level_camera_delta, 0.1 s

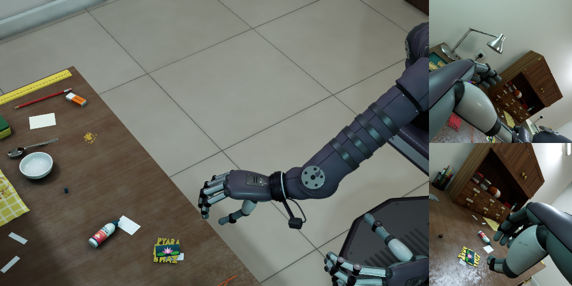R -11 1232 984, -59 81 3, -80 -59 5, 28, tips 15 20 140, 21 63 140, 4 63 140, -13 64 136, -28 66 121. L 246 1077 806, -77 -7 63, 63 9 78, 114, tips 15 24 137, 21 -109 141, 4 -109 141, -13 -110 136, -28 -111 118. Camera 2117, -1 71 70, 100 1 0

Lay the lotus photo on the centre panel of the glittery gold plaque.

R502496500500500498499t500500500i500500501m500500500r500500500 L500500500500500500500
